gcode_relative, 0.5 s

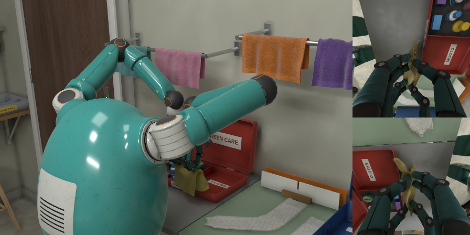R 342 -44 163, 0 3 -100, -100 0 0, 0, tips 0 -6 146, 12 9 146, -12 9 147. L 348 37 168, 0 -4 -100, 100 -1 0, 0, tips 0 11 145, 12 -8 146, -12 -5 147. Base. Camera -817 -1035 846, 70 65 -31, 67 -74 -4

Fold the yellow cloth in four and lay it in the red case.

M100 (base) -0.1 -6.0 0.0
